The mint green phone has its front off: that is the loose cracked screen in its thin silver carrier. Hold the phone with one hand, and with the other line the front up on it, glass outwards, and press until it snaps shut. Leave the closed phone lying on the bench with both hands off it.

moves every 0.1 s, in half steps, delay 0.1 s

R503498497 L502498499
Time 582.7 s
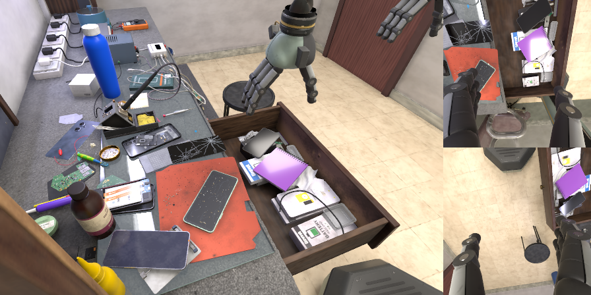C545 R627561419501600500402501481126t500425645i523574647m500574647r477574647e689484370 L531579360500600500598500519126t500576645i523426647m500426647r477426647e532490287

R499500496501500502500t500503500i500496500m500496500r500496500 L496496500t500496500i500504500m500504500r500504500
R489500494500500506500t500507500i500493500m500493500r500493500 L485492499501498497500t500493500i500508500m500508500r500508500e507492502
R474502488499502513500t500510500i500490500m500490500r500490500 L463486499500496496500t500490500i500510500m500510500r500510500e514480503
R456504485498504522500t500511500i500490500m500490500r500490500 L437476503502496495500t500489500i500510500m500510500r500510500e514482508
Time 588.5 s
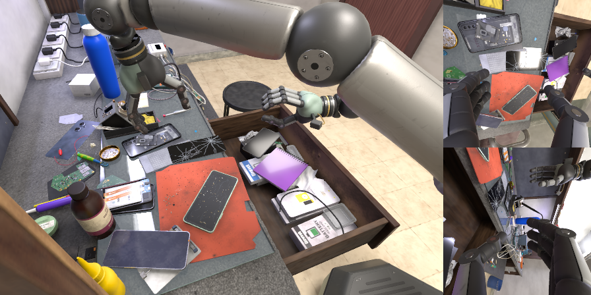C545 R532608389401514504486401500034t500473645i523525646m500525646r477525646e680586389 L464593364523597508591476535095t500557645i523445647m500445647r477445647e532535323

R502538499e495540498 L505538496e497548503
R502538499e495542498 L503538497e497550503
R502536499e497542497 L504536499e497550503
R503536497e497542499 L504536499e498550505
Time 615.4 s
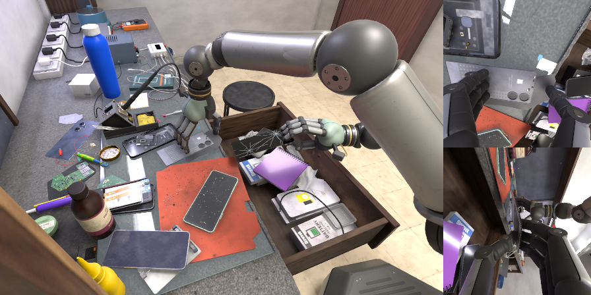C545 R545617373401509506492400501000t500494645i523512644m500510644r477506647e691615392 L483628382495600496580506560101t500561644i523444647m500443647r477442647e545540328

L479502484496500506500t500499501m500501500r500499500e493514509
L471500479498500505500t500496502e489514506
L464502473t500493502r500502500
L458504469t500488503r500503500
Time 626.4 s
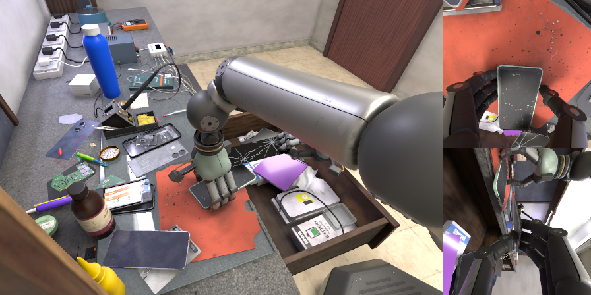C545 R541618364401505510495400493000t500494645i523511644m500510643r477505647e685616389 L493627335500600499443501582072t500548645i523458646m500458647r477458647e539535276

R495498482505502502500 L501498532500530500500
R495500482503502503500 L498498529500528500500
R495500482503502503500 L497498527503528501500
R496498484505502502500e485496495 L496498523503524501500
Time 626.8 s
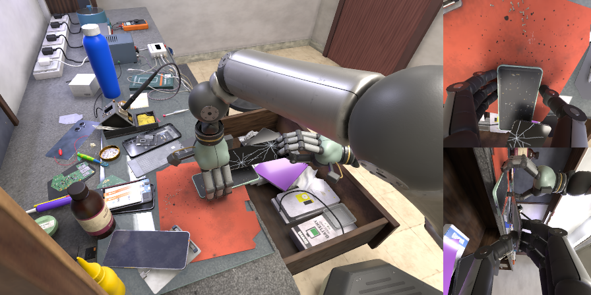C545 R540618361401503511496401490000t500494645i523511644m500510643r477505647e683617388 L493627342500600499462501593072t500548645i523458646m500458647r477458647e539534283

R496498484e485494495 L495498521500522500500
R496498489503502501500e487498494 L497498520500520500500
R496500489503502501500 L498498516501516502500t500498500
L501500508501510502500t500499500i500501500m500501500r500501500
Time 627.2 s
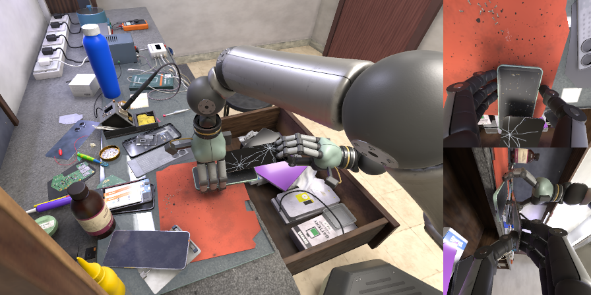C545 R539618358401502513496401487000t500494645i523511644m500510643r477505647e680616387 L491627347500600499478501598072t500548645i523458646m500458647r477458647e539533288

L501502502t500501500i500499500m500499500r500499500
L502502499502500499500
R502498499
L501502497r500501500
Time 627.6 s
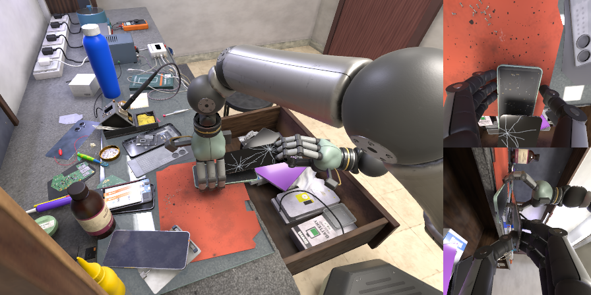C545 R539618357401502513496401487000t500494645i523511644m500510643r477505647e679616386 L491627348500600500481500598074t500549645i523457646m500457646r477457646e539533289

Li500501500m500501500
hold
hold
hold
R503498497 Lt500499500
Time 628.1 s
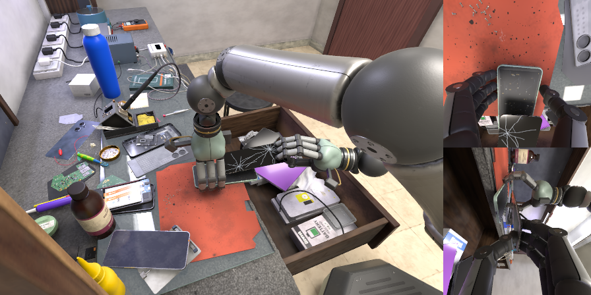C545 R539618357401502513496401487000t500494645i523511644m500510643r477505647e679616386 L491627348500600499481500598074t500549645i523457646m500457646r477457646e539533290

hold
hold
hold
R493500498
R483502494
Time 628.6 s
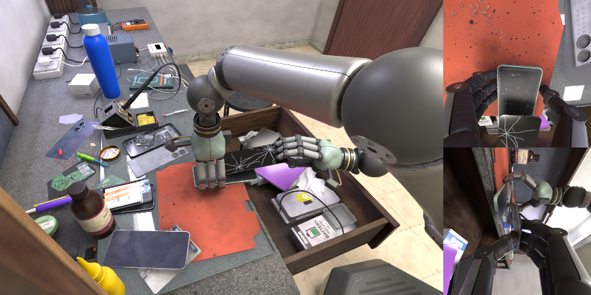C545 R539618357401502513496401487000t500494645i523511644m500510643r477505647e679616386 L491627348500600499481500598074t500549645i523457646m500457646r477457646e539533290

R469506491501498502500 Lr500502501
R461512487 Li500501501m500501501
R466518489
R477522491e477504483 Li500502500
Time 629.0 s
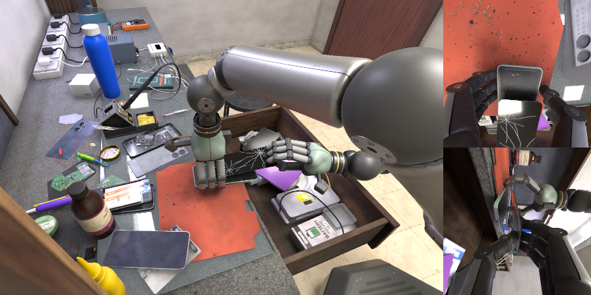C545 R531620355401501512497401486000t500494645i523511644m500510643r477505647e674618383 L491627348500600499481501598074t500549645i523457647m500457647r477457647e539533290

R490522495
R497522499 L501504497m500501500
R502520499 Li500501500
R502520499 Lt500498500r500502500
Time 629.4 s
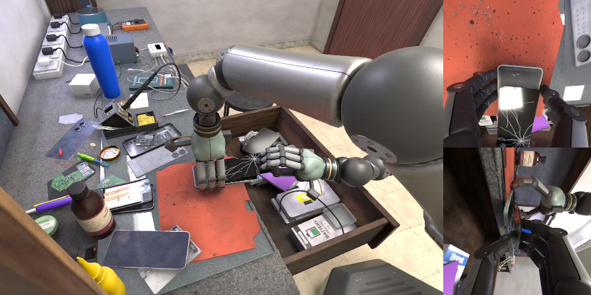C545 R529625355401501512497401486000t500494645i523511644m500509643r477505647e671619380 L491627348500600499481501598073t500549645i523458647m500458647r477457647e539533290

R502516499
R502512499
Lm500501500
hold
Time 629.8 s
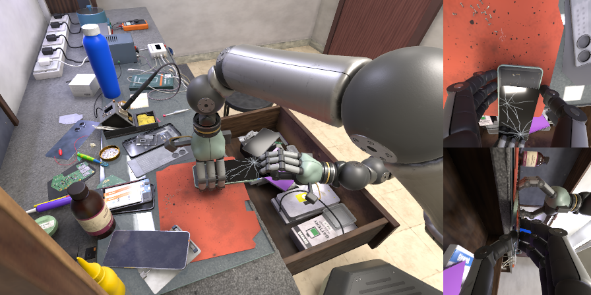C545 R529629355401501512497401486000t500494645i523511644m500509643r477505647e671621379 L491627348500600499481501598073t500549645i523458647m500458647r477457647e539533290

hold
R499502498t500508496i500494497m500498499r500491495 L501502497r500501500
Rt500501500i500499500m500499500r500499500 L501500497
R502504499t500499500i500501500m500501500r500501500 Lr500501499
R502504499499498498500 Li500500499
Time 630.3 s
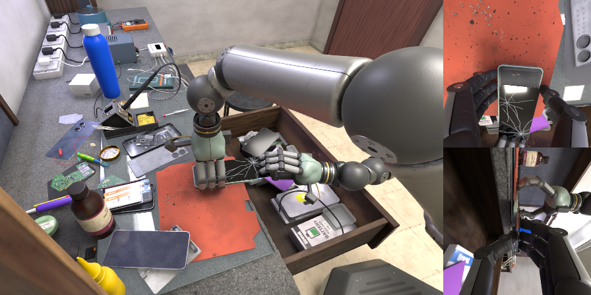C545 R529629355401501512498401486000t500493645i523512644m500510644r477506647e671621379 L491627348500600500481500598073t500549645i523458647m500458647r477457647e539533290

Rt500499500i500501500m500501500r500500499 L502500499m500501499
R503500501i500501500m500502500r500501500
R506498500t500495499i500504500m500506500r500505499 Lr500500501
R508498499t500488499i500512501m500512501r500510498e501494504 Li500500501m500501500
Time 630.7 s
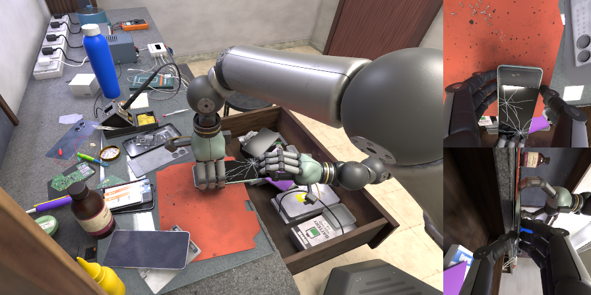C545 R529630355401502511497401487003t500491645i523514644m500512644r477508647e671622379 L491627348500600500481500598073t500548645i523457646m500457646r477458646e539533289

Rt500485499i500517501m500515502r500514499e494474507
Rt500485500i500516502m500516502r500515500e488456509
R502496499t500486500i500514501m500515502r500514501e483450506 L501500497
Rt500487500i500513501m500514501r500512500e482444505 Lm500501501
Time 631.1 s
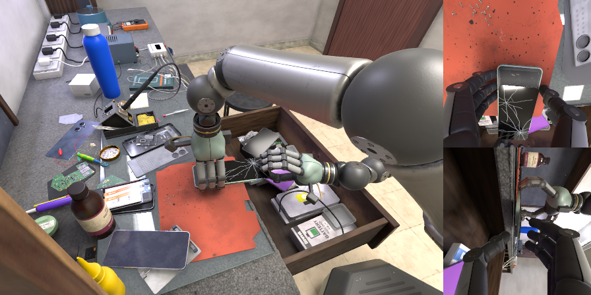C545 R530630355401502511497401487033t500477645i523530646m500528646r477522646e671617381 L491627348500600500481500598073t500548645i523457647m500457646r477457647e539533289

Rt500487500i500513500m500513500r500512500e488450502 Lt500500501i500499500m500499501r500498500
R509498501t500487500i500513500m500513500r500512500 Lt500504501i500495500m500495501r500494500
R518498502498500501500t500487500i500512500m500513500r500512500e509492507 Lt500509500i500488500m500489500r500487500
R522498502494500500500t500487500i500512500m500513500r500512500e517494511 Lt500512499i500483499m500483499r500482499
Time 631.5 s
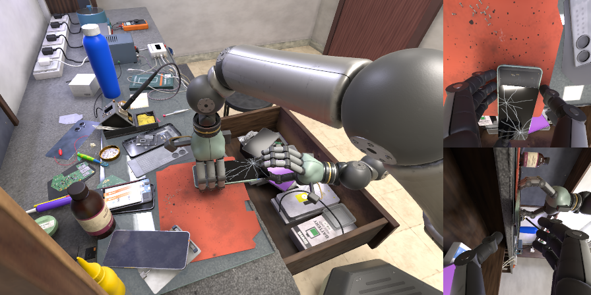C545 R531630355401502511497401487062t500463645i523545646m500543646r477536646e669607382 L491627348500600500481500598076t500550645i523455647m500456647r477455647e539533289

R524496502487500501500t500487500i500512500m500512500r500512500 L503498497t500514500i500485500m500480499r500482499
R522498502480498499500t500487500i500512500m500512500r500512500 L501492497t500512500i500488500m500479498r500483498
R520498503474498499500t500488500i500510500m500510500r500510500 L502486499t500512500i500490500m500485499r500490500e496504500
R518496502470498499500i500505500m500505500r500507500 L502480499t500512500i500491500m500492500r500493500e496504500
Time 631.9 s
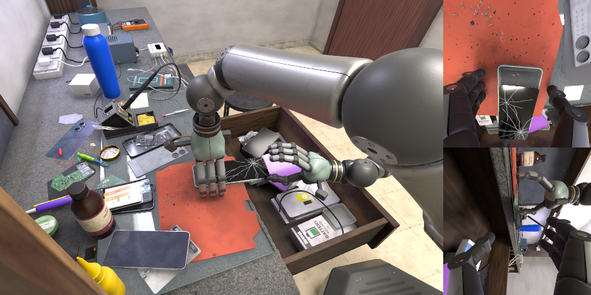C545 R535630356401503510496400498091t500449645i523560647m500558647r477550647e673608385 L491626348500600500481500598113t500564645i523437647m500433646r477434646e539533289

R511498502465498498500i500501500m500501500 L501478497500496500500t500510500i500491500m500495501r500496501e497504499
R506498500465496498500i500499500m500499500 L504476499501492502500t500506500r500496501
R502500499465496498500i500498500m500498500 L504476499501486502500
R502498499465496498500i500497500m500497500e508520499 L504476499501478502500i500499500
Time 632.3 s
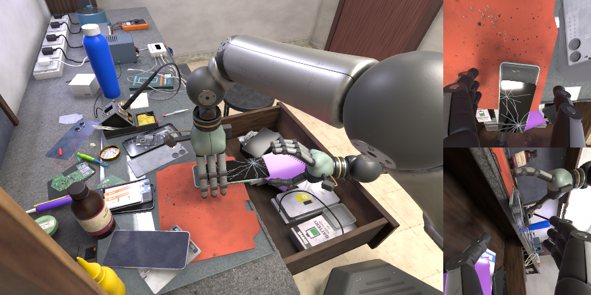C545 R537630356400507507495403524099t500444645i523562647m500561647r477555647e678613387 L491622348499600500477499597126t500575645i523427646m500425646r477426646e539533288

R503498501463498497500i500497500m500497500 L504480499501470502500
R503496501463498497500i500497500m500497500 L504484499503466503500
R502498499465496498500i500497500m500497500 L504488500503464503500
R502498499463496499500i500497500e505520496 L504494500501464504500
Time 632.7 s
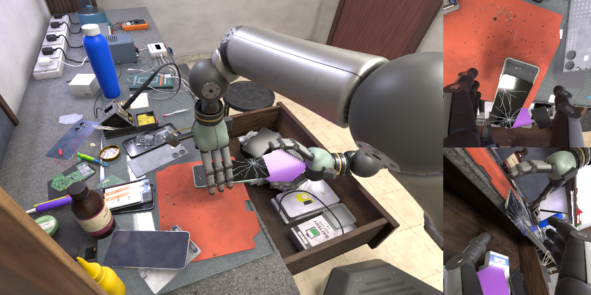C545 R537629356401511502492413549097t500443645i523559647m500558647r477555647e680618386 L491618348497600502455497589126t500575645i523426646m500426646r477426647e540533286

R503498501463498499500i500497500 L504498500501464504500
R501498502465498498500 L504498499503464503500
R501498502465496498500 L504498499503464503500e497502499
R502498499465496498500 L502498499501464504500
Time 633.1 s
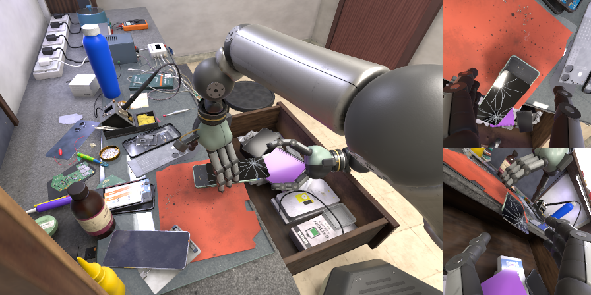C545 R537630357401512497489430571096t500443645i523556647m500556647r477555647e682622385 L492618348495600502433495574126t500575645i523426646m500426646r477426647e539535284

R502498499465498498500e502518493 L504498500501464504500
R495500498463498499500 L504498500503464503500
R489498498465496498500 L504498499503464503500
R483498496465496498500 L504498499501464504500
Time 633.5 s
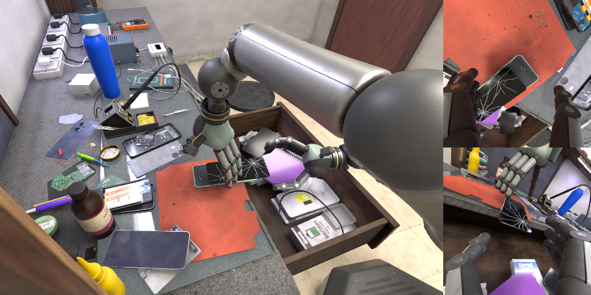C545 R536630357401512491487453587096t500443645i523556647m500556647r477555647e682627384 L492618349491600502415492552126t500575645i523426646m500426646r477426647e538535283

R481500496463498499500e480514482 L504498500501464504500
R479500495465498498500 L504498500501464504500e500498506
R474498495465498498500 L504498500503464503500
R474500493468498499500 L504496499503464503500
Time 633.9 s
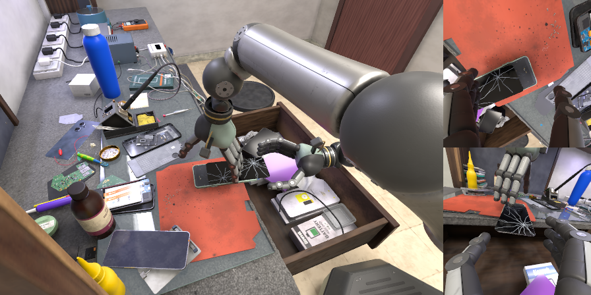C545 R531630356402511486484478596096t500443645i523556647m500556647r477555647e678630380 L492618349488599500404489527126t500575645i523426646m500426646r477426647e538535283

R472500494472498500500 L504498499503464503500e506494511
R474500493478498500500 L504498500501464504500e513486517
R476498494485498499500 L504496500501466504500
R479500495491500499500e476490488 L504496500503470503500
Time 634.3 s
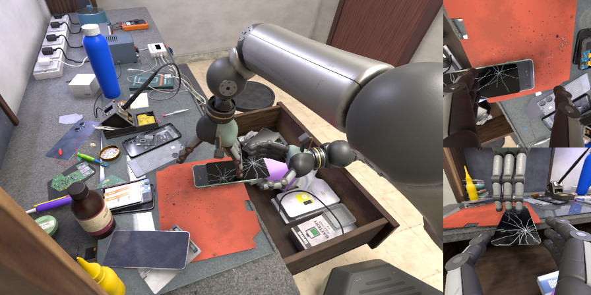C545 R525630355402509482482497598096t500443645i523556647m500556647r477555647e672633375 L493618349486599498401486500126t500575645i523426646m500426647r477426647e539534284

R481498494496500500500e481482494 L502500499503474501500
R488498496e487482499 L502498499501482502500
R495498498e492486501 L502498499501490502500
Re494492500 L504496499
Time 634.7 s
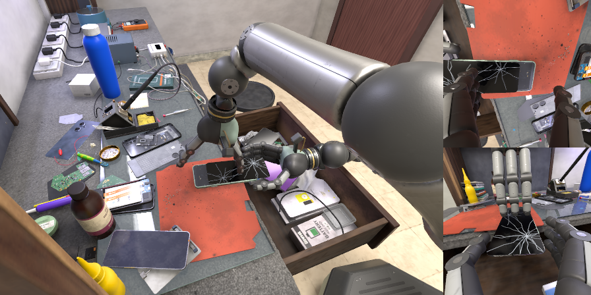C545 R521630354402509482482500598096t500443645i523556647m500556647r477555647e668630373 L493618349485599497403484483126t500575645i523426646m500426646r477426647e538534285

hold
hold
hold
R501498497t500503500i500496500m500496500r500497500 L497500497
R500496496t500506500i500493500m500493500r500493500 L490502497
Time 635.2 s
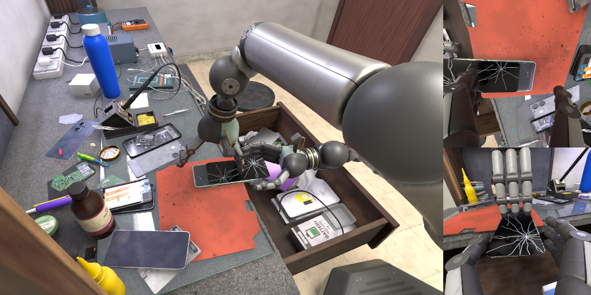C545 R521630354402509482482500598095t500443645i523556647m500556647r477555647e668629373 L493618349485599497403484482126t500575645i523426646m500426647r477426647e538534285

R500496494t500509500i500490500m500490500r500490500 L486504497
Rt500510500i500495500m500495500r500495500 L486504497
Ri500495500m500495500r500495500 L487504494
Rt500498500i500498500m500498500r500499500 L487504494
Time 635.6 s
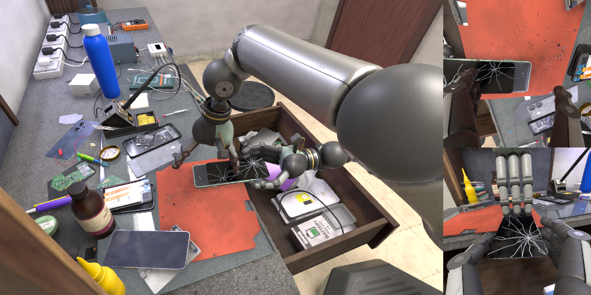C545 R521630353402509482482500598079t500451645i523548647m500548647r477547647e668629373 L490619349485599497403484482126t500575645i523426646m500426647r477426647e538535286

Rt500505500i500494500m500494500r500494500 L488504496
Rt500514499i500489500m500489500r500489500 L490504497
Rt500522497i500487499m500486499r500486499 L495506498
Rt500515498i500492499m500489499r500492499 L497506499500500500500
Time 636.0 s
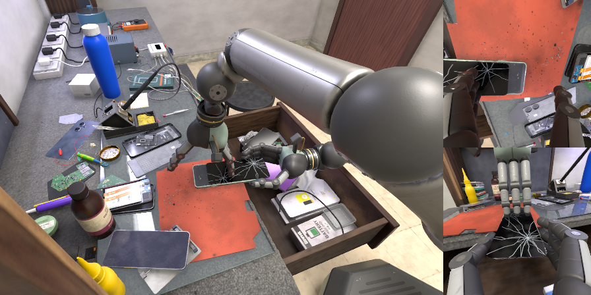C545 R521630353402509482482500598072t500456645i523540647m500545647r477540647e668629373 L487621348485599497403484482126t500575645i523426646m500426647r477426647e537536286

Ri500492499m500485499r500493499 L499506498
Rt500503500i500499500m500487500r500499500 L502504499
Rt500501500i500501501m500488500r500501501 L504504499
Rt500500501i500503501m500489500r500503501 L502504499
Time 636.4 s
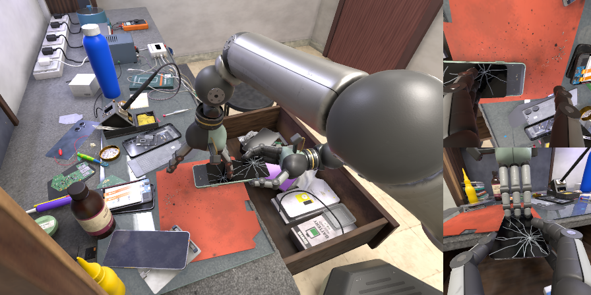C545 R521630353402509482482500598071t500457645i523532646m500547647r477533646e668629373 L486622348485599497403485482126t500575645i523426646m500426647r477426647e536537287

R501496497t500501500i500503501 L501504497
Rt500501500m500491500r500502500
Rt500501500i500502500r500502500
Lm500501500
Rt500501500i500502500m500492500
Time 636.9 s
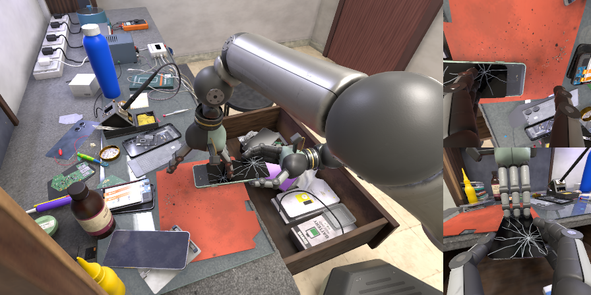C545 R521630353402509482482500598073t500455645i523536647m500545647r477536647e668629373 L486622348486599497403485482126t500575645i523426646m500426646r477426647e536537287

Rt500501500r500501500 L499502498
Rt500501500 L497502497
Rt500501500 L494502496r500501500
Rr500501500 L490502495i500501501m500501501
Rt500501500 L485502495499500503500r500502500
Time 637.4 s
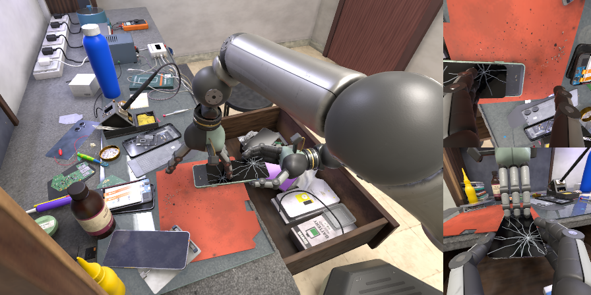C545 R521630353402509482482500598073t500454645i523537647m500545647r477537647e668629373 L485623348486599497403486483126t500575645i523425646m500425646r477425646e536537287

L483502494m500502501
Rt500501500 L482502492r500503501
L482502492i500502501m500503501r500504501
L483502494
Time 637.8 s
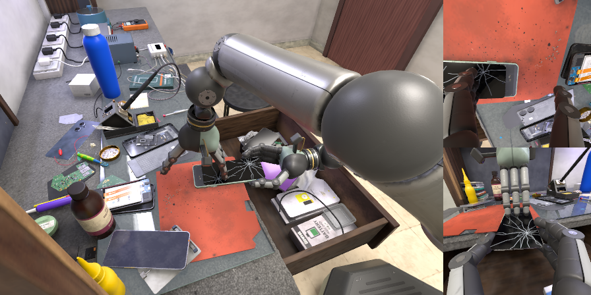C545 R521630353402509482482500598073t500454645i523537647m500544647r477537647e668629373 L482623347486599497403486483126t500575645i523425647m500425646r477424645e535538288

L486502497499502503500i500502501r500504502
L490500497i500503501
L494500496m500503502r500501502
L497500497r500501501
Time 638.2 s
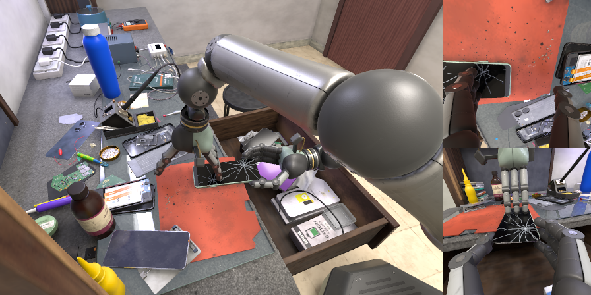C545 R521630353402509482482500598073t500453645i523537647m500544647r477537647e668629373 L479623346486599497402486484126t500575645i523425646m500425646r477426646e535538289

Li500503501
Lm500503501
Li500503500
Lr500501500
L499502496
L497502497m500502500
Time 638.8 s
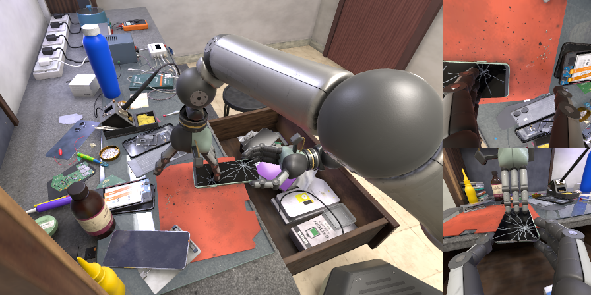C545 R521630353402509482482500598073t500453645i523537647m500543647r477537647e668629373 L478623346486599497402486484126t500575645i523428647m500426647r477427647e535538289

L494502496i500500501m500503500
L492502497i500499500
Lr500501500
L497502497
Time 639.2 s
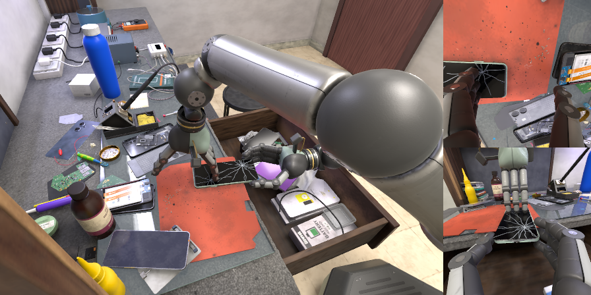C545 R521630353402509482482500598073t500453645i523537647m500543647r477537647e668629373 L477623346486599497402486484126t500575645i523427647m500427646r477426647e535538290

L497502499m500501501
L497502499
L498502501i500501501
L498502501
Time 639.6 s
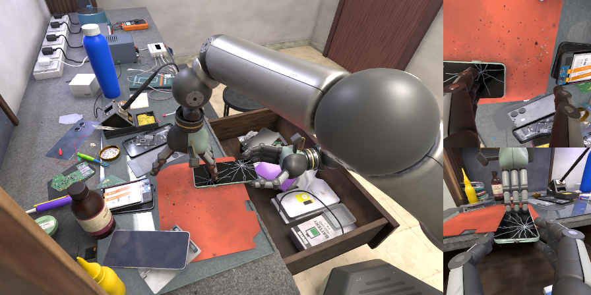C545 R521630353402509482482500598073t500453645i523537647m500543647r477537647e668629373 L476623346486599497402486484126t500575645i523426646m500426646r477426646e535539291

Lr500502501
hold
Lr500501501
hold
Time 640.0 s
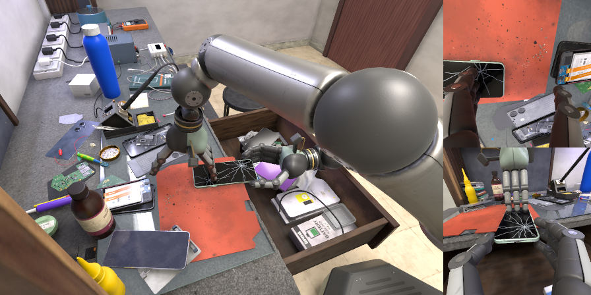C545 R521630353402509482482500598073t500453645i523537647m500543647r477537647e668629373 L476623346486599497402486484126t500575645i523426647m500426647r477426646e535539291

hold
L502506499
L502514499
L502520499
L504528499
L504534499
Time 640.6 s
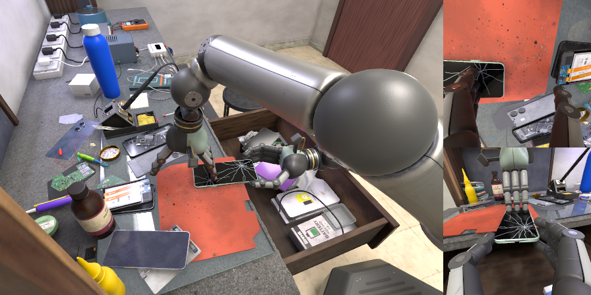C545 R521630353402509482482500598073t500453645i523537647m500543647r477537647e668629373 L476623346487599498402487484126t500575645i523426647m500426647r477426647e534539291

L504540499498498507500
L503542497
L503544497
R499498498 L503544497m500500501r500499500
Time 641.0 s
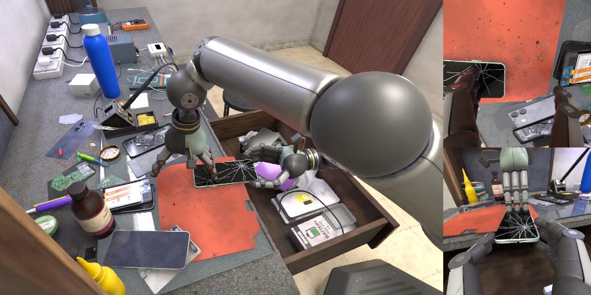C545 R521630353402509482482500598073t500453645i523537647m500544647r477537647e668629373 L476624346490600499402490484126t500575645i523427647m500427647r477427647e533540292

hold
L503542497m500499500
Lr500499499
L503540497r500498499
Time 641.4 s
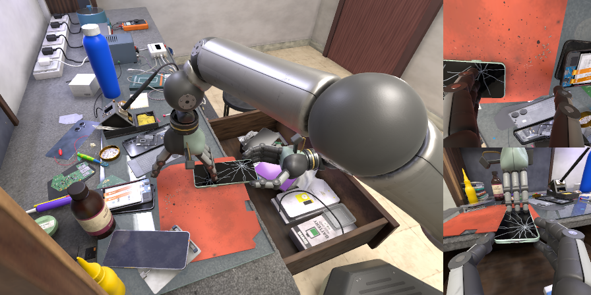C545 R521630353402509482482500598073t500453645i523537647m500544647r477537647e667629373 L476624347492600499402492484126t500575645i523426647m500427647r477427647e533541292

L503532497
L503524497
L503514497
R502498499 L503506497i500499500m500499500
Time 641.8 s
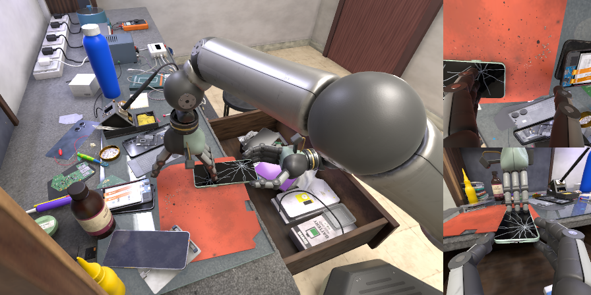C545 R521630353402509482482500598073t500453645i523537647m500544647r477537647e668629373 L476624347492600499402492484126t500575645i523426647m500427647r477427647e533540292

L501502497i500499500r500498499
L500500496
L499502496i500501500
L499502496i500501500
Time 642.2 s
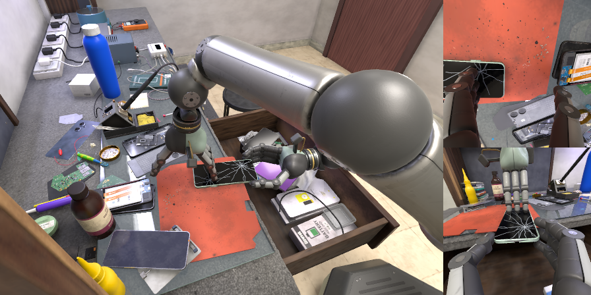C545 R521630353402509482482500598073t500453645i523537647m500543647r477537647e668629373 L476623346488599498402488484126t500575645i523425647m500425647r477425646e534539291

Lm500501500
L500504496m500502500
Li500503501r500501501
Lm500503501
